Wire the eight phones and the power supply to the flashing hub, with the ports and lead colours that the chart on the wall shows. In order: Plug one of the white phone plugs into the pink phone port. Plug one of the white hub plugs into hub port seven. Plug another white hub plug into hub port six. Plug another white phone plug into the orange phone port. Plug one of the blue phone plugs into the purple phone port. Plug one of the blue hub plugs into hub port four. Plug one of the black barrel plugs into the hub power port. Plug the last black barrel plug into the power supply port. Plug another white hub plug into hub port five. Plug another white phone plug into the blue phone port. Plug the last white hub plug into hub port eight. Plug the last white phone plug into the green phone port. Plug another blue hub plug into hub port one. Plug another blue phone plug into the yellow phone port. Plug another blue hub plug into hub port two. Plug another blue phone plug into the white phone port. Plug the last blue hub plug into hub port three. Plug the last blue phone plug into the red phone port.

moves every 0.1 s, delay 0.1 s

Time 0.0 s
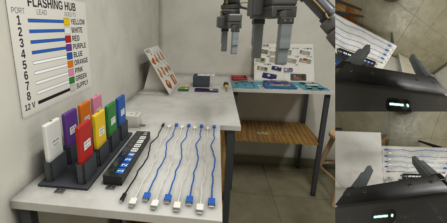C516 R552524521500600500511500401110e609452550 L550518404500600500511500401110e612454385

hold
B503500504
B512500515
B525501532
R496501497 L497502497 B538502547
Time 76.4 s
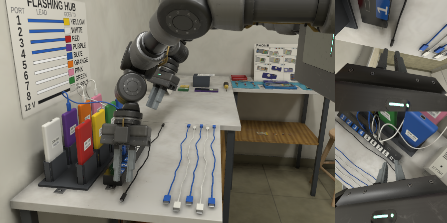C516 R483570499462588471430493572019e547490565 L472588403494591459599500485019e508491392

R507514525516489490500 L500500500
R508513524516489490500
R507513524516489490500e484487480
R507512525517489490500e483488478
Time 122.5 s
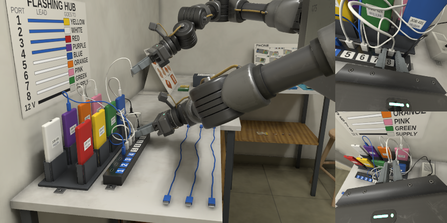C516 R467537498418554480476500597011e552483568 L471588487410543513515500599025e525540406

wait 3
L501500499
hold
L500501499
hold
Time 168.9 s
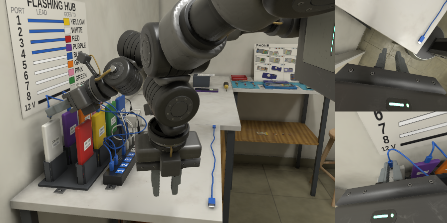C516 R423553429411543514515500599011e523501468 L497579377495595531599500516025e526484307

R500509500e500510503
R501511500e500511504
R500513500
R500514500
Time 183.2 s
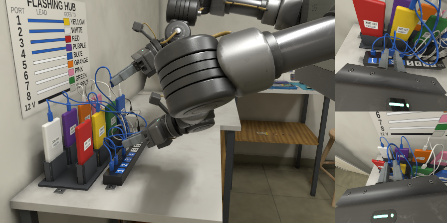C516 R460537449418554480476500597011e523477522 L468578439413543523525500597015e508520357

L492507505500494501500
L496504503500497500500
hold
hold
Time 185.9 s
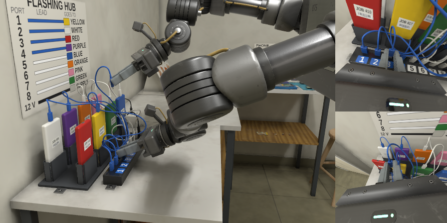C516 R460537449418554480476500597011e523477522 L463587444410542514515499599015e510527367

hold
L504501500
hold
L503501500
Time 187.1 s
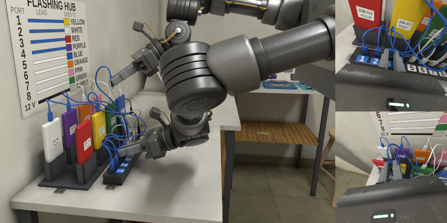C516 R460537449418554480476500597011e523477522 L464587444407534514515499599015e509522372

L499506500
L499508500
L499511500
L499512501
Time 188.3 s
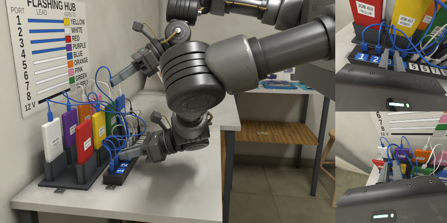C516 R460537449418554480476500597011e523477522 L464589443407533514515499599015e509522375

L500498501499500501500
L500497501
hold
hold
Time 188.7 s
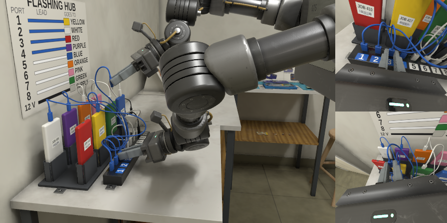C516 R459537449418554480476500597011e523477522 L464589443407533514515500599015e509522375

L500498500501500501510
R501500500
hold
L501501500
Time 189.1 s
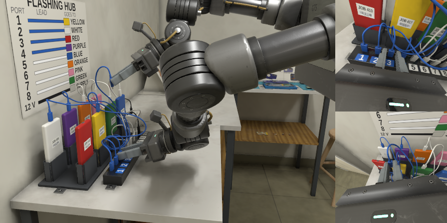C516 R460537449418554480476500597011e523477522 L464588443407533514515499599025e508522375

hold
hold
hold
hold
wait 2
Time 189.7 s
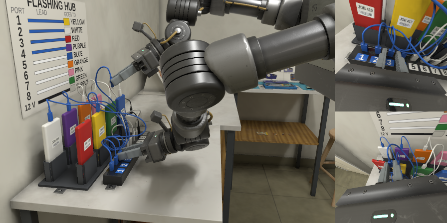C516 R460537449418554480476500597011e523477522 L464588443407533514515499599025e509522375

Le501506497
Le503511494
Le504514494
Le504513496
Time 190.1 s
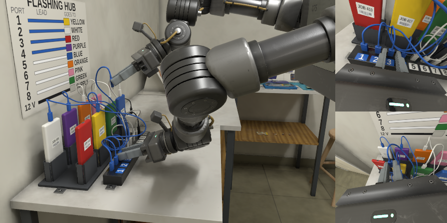C516 R460537449418554480476500597011e523477522 L464589443407533514515500599025e509524374

Le505514497
Le506516498
Le507517498
Le508519499
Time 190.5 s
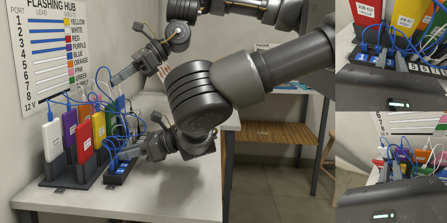C516 R460537449418554480476500597011e523477522 L464588443407533514515499599025e511530372

L500500500e510522498
Le512524498
L500500501e514526498
Le516527498
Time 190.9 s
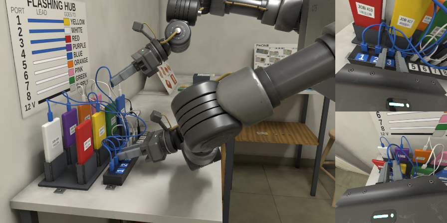C516 R460537449418554480476500597011e523477522 L464588443407533514515499599025e515538371

Le518530497
Le521532497
Le523533497
Le526532498
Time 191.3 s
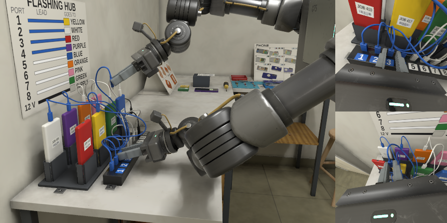C516 R460537449418554480476500597011e523477522 L464589444407533514515499599025e522550370

L501500500e529533499
Le531532501
Le529529502
L504498499e520518502
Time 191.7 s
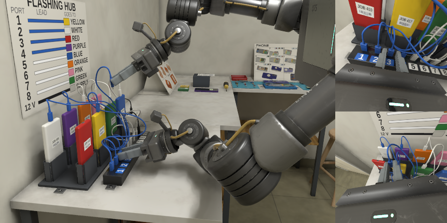C516 R460537449418554480476500597011e523477522 L464589444407533514515499599025e532562370

L508496498
L516494495500501500500
L519489491500502500500
R499500497500501501500 L520489482500504499500
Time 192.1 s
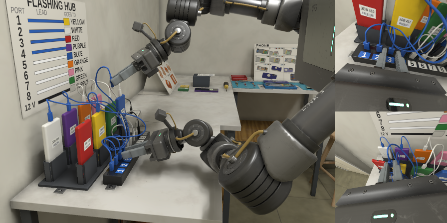C516 R460537449418554480476500597011e523477522 L468587442407533515516500599025e537567369

R497502493500503501500 L518489471499505499500
R493505484500505503500 L513490459499508499500
R489508476500507505500 L508490451499510498500
R485512468499510507500 L503490444499512498500e496466407
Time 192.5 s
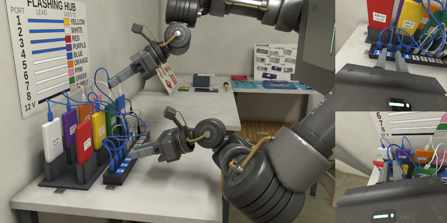C516 R458538445416551483480500598011e522478518 L474583431409534522524500597025e537566357

R483514464499513507500 L503491443499513498500e500454403
R481515466499515506500 L504492442499513497500e506444405
R481515472500516505500 L505492442500513497500e513439414
R483514482500515503500 L505491442499513496500e519437424
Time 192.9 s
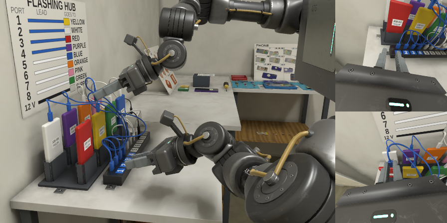C516 R451544432411545497497500600011e518486496 L475579409414537536539501592025e537551322

R486513489500514502500 L505493444499513496500e525440434
R489509495500510501500 L505493449499512496500e527449448
R493506497500507501500 L505495456499511497500e525457460
R497503499 L504496467499508497500
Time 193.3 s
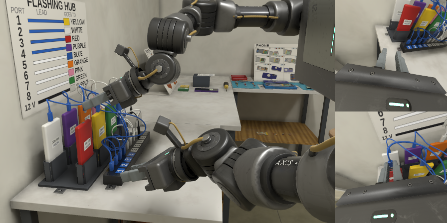C516 R446548428410542512513500599011e520494478 L477576389423541549553500585025e546529297

L502497478500505498500
R500500501
L500500496500501500500
L499500500
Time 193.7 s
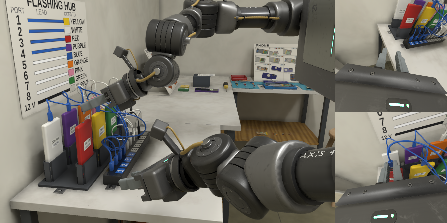C516 R445549428410542514515500599011e521495475 L478575381427542553558499581025e552521289

hold
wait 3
R499499501
L500500501
hold
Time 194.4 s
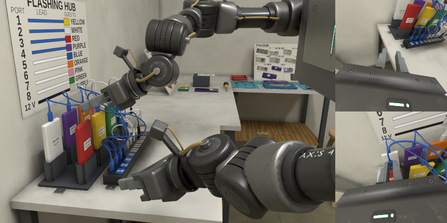C516 R445549428410542514515500599011e520495475 L478575381427542553559499581025e552521289

hold
hold
R500503498
R500505496
R499508495
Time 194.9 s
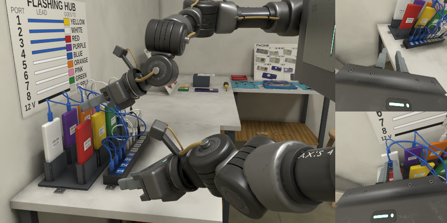C516 R445549428410542514515500599011e520495475 L478575381427542553559499581025e552521289

R499508496
R500509497
R500508499
R500508500
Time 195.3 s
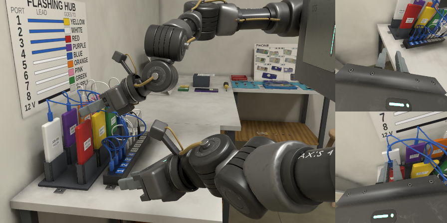C516 R445552426410542514515500599011e521497473 L478575381427542553559499581025e552521289

R500508500
R501509500
R501510500
R500512500 L500500500
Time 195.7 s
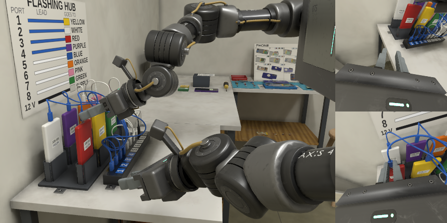C516 R445554426410541514515500599011e521498473 L478575381427542553559499581025e552521289

R500514500
R500513500
hold
R500507500
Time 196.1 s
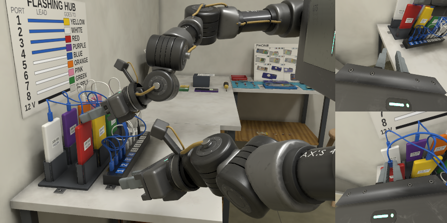C516 R445556426409540514515500599011e521500473 L478574381427542553559499581025e552521289

R499504500
R499503500
hold
hold
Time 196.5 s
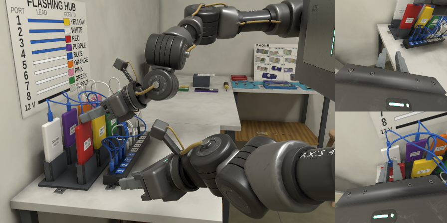C516 R444556426410541514515500599011e521499473 L478575381427542553559499581025e552521289

R501501500
R500499500
R500498500
hold
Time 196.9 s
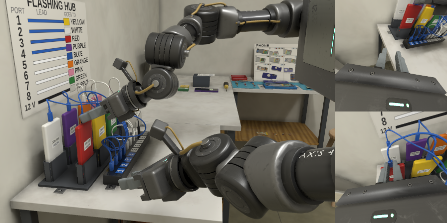C516 R445556426410542514515500599011e521499473 L478575381427542553559499581025e552521289

hold
hold
R500500500500500500510
R500500500500500500508
hold
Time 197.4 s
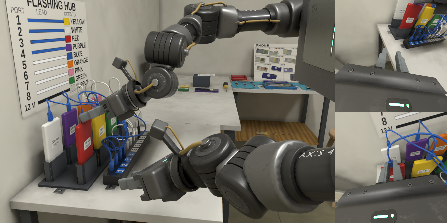C516 R445555426410542514515500599014e521499473 L478575381427542553559499581025e552521289

hold
hold
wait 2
R504498500
R508496499
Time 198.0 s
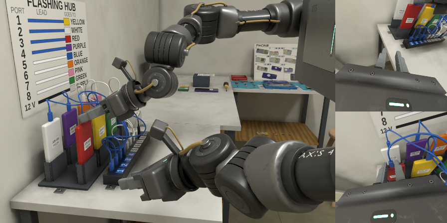C516 R445555426410542514515500599019e521499473 L478575381427542553559499581025e552521289

R515492498e500496499
R520489498500499500500
R525486497500495499500
R527486497500491497500
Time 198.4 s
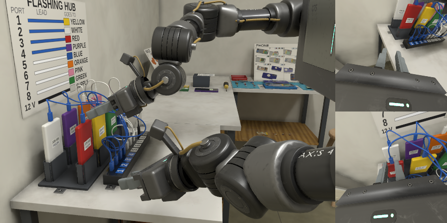C516 R451552425410543512514500599019e521498473 L478575381427542553559499581025e552521289

R527486498500487496500
R526488499501484495500
R525490500501482495500
R525490500501481495500
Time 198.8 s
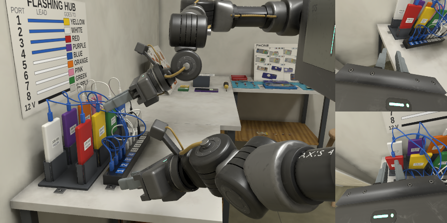C516 R461547424412547497496499600019e519493483 L478575381427542553559499581025e552521289

R524491500500482495500
R521492500500484495500
R515495500500488496500
R510496500500492498500
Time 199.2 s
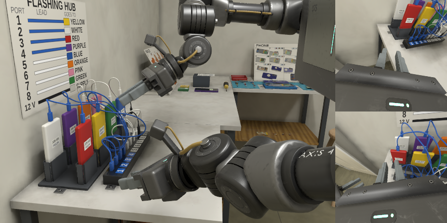C516 R470544424418552478474500596019e518488497 L478575381427542553559499581025e552521289

R505498500500496499500
hold
hold
R501500500
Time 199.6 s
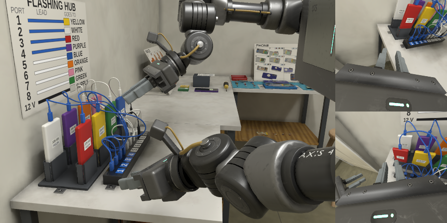C516 R471543424420553474469500595019e518487502 L478575381427542553559499581025e552521289

hold
hold
hold
hold
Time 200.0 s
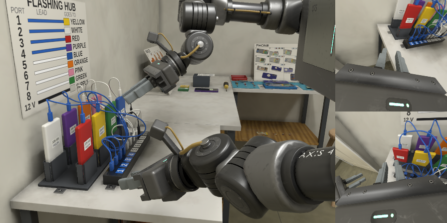C516 R472543424420553474469500595019e518487502 L478575381427542553559499581025e552521289

hold
hold
hold
hold
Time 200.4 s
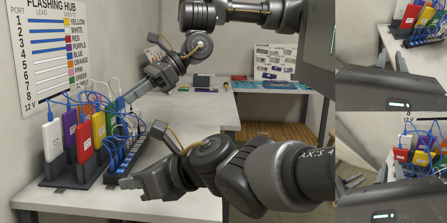C516 R472543424420553474469500595019e518487502 L478575381427542553559499581025e552521289

done
